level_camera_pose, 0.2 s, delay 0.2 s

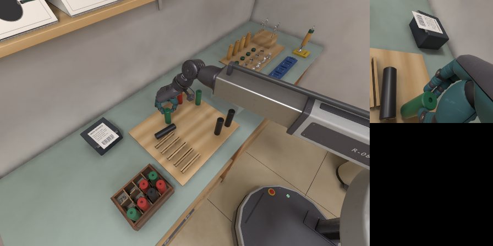R -80 578 487, 0 100 1, -100 0 -5, 24, tips 15 28 121, 23 66 122, 6 66 122, -9 30 73, -16 31 63. Base. Camera 1538, 0 81 59, 100 0 0
R480644372500600501400500495024t500500500i500500500m500500500r500500500l500500500 B500500500

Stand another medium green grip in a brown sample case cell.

R478622365500600501400500495008t500510498i499495499m500494498r500499494l500499495
